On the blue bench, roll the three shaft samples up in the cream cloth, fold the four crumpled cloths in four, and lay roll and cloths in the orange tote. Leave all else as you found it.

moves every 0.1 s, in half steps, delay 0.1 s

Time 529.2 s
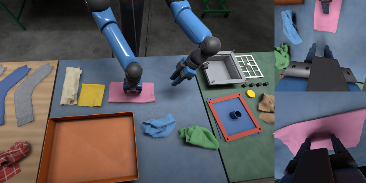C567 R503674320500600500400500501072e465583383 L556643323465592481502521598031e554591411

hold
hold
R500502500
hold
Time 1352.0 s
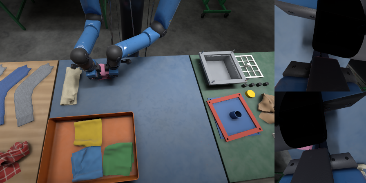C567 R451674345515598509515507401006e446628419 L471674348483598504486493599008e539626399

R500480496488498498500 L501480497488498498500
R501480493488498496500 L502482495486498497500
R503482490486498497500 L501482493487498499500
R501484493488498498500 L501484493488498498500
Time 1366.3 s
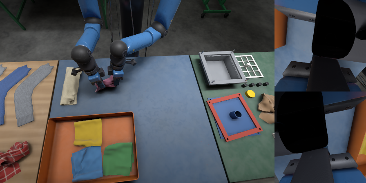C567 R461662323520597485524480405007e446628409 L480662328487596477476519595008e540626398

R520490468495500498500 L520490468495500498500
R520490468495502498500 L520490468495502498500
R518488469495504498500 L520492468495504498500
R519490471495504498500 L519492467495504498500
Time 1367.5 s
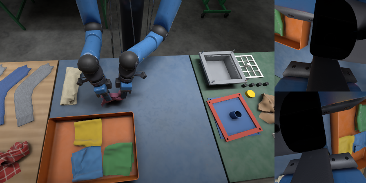C567 R473656302521594473512470405007e449625392 L491656304487594469488530595004e538623388

R509488468496508500500 L510488461496508500500
R509488468497508499500 L510490461497508499500
R506490467497508499500 L509490462497508499500
R506492465498508501500 L507492463497508499500
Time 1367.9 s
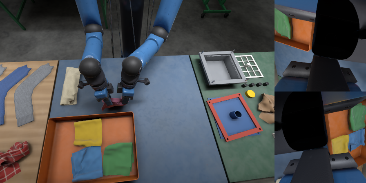C567 R474654295519593470507468405007e450624388 L493654297485594468493531595004e538622384

R506494465498506501500 L507494463497506499500
R506496465498504501500 L506498461498504501500
R505498464500504500500 L506500461
R503500464 L504500462500502500500
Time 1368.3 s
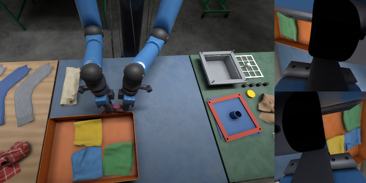C567 R476653288518593469503468405007e451622382 L494653288484593468496532595004e537620378

R503502464 L504502462
R503504464497502499500 L505504464
R501504465 L504506466
R502508467500500500500 L502510467500502500500
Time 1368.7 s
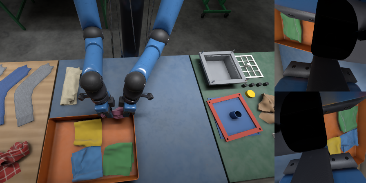C567 R476654279518593468502467406007e452619375 L495654280484593468497532595004e535616372

R502514467 L502514467
R503518469502500499500 L504518468
R503520469502500499500 L505522470502500499500
R503522471 L503524471
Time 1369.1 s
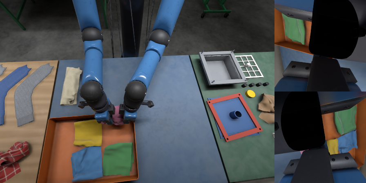C567 R477658272518594469502469405007e453616369 L496658273483594469498531595004e535613366

R501522471 L503522471497500499500
R501522471496500500500 L503522471494500500500
R502522473492500501500 L502522473494500500500
R502520473489500500500 L503520471491500499500
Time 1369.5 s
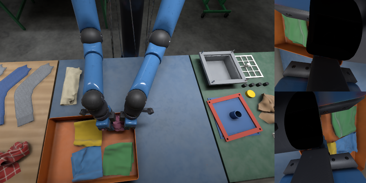C567 R478664265517593467502466406007e454612363 L496664266483593467498533594004e534609360

R501520471489500500500 L503520471489500500500
R501518471489502500500 L502518473489500500500
R503514475489500500500 L503514475488500498500
R501510480491500499500 L503510481491500499500
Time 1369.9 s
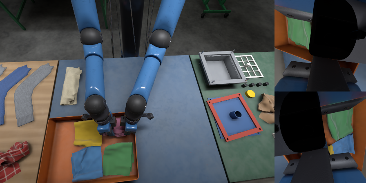C567 R478667259517590461502460408007e454611361 L497667260484591461498539592004e533607358

R501506487493500499500 L501508487494500500500
R499504492496500500500 L501504491494500500500
hold
R500498500
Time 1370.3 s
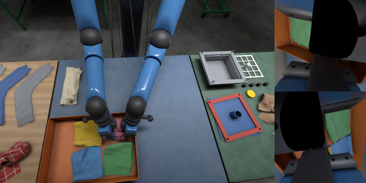C567 R478669257518589457502456410007e454610360 L497669257484588456498544590004e533606357

hold
hold
R499498498500500500509 L501496497500500500512
R500496496498500501523 L501494493500500500526
R500494494 L500492489
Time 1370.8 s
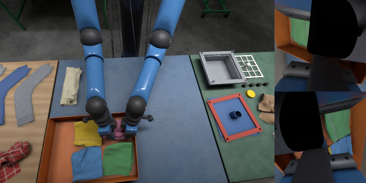C567 R478669256518589457502456410007e455610360 L497669257484588456498544590004e533606357

R501494491500500500528 L498492490500500500540
R501492491 L500490489497500499533
R501492491497500499516 L501490491497500499534
R499492492 L501490491
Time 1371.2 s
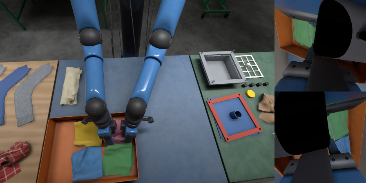C567 R478668255518588457502456410045e455609358 L497667255484588456498545589041e533605355

R499492492500500500515 L500492489500500500519
R501492491500500500500 L500492489
R501494491 L501492491498500501500
L500494496
